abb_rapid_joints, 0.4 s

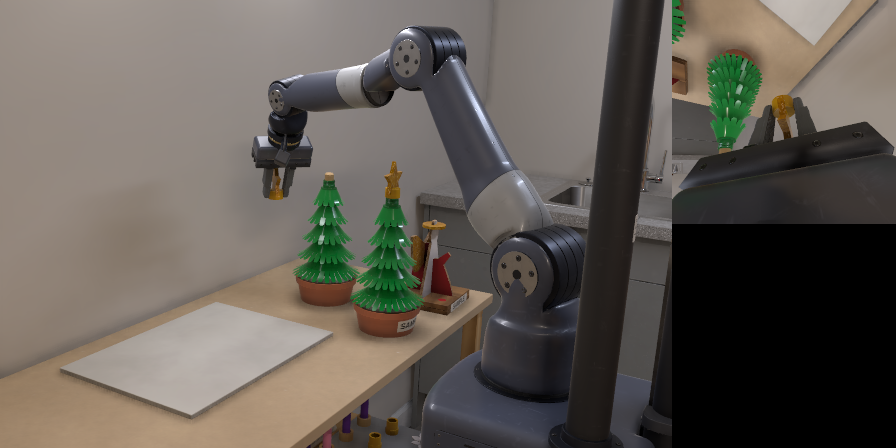R joints 15 45 55 -12 57 28, 678 -210 268, 34 -27 -90, 63 77 0, 29. Torso joints 566. Base. Camera -239 1067 588, 50 -83 -24, -85 -52 3
MoveAbsJ [15.4,44.5,54.6,-11.9,57.2,28.2], vmax, fine, tool0;
g_MoveTo 28.8;
Set_torso [566.5];
Set_base [0.0,0.0,0.0];

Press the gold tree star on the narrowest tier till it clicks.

MoveAbsJ [16.2,46.5,47.3,-18.3,66.7,45.3], vmax, fine, tool0;
g_MoveTo 0.0;
Set_base [0.1,0.2,0.0];
